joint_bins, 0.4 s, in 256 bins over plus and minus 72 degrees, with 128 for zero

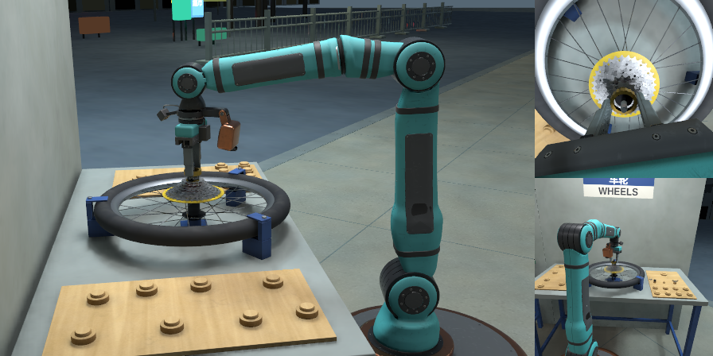R joints 19 -2 102 0 80 -168, 601 -183 165, 0 0 -100, -51 -86 0, 43. Camera 884 1357 601, -29 -92 -28, -95 30 0

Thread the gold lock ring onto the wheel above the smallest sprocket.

128 128 129 128 127 128 79
